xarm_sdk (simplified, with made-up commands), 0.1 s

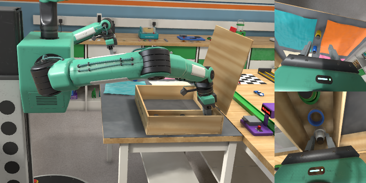R 740 -154 47, 21 0 -98, 3 100 0, 39. L 369 575 145, 21 -1 -98, 2 100 -1, 61. Base. Camera 211 -1446 628, 15 93 -33, 99 -14 5
right.set_servo_cartesian([740.0, -154.5, 46.6, 179.9, 12.2, 178.1])
right.set_gripper_position(302)
left.set_servo_cartesian([369.4, 575.3, 144.5, -179.5, 12.2, 178.7])
left.set_gripper_position(471)
base.move(0.0, 0.0, 0.0)

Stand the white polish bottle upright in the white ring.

right.set_servo_cartesian([740.0, -154.4, 46.6, 179.8, 12.2, 178.0])
right.set_gripper_position(324)
left.set_servo_cartesian([369.4, 575.5, 144.4, -179.5, 12.2, 178.7])
base.move(0.1, 0.0, 0.0)
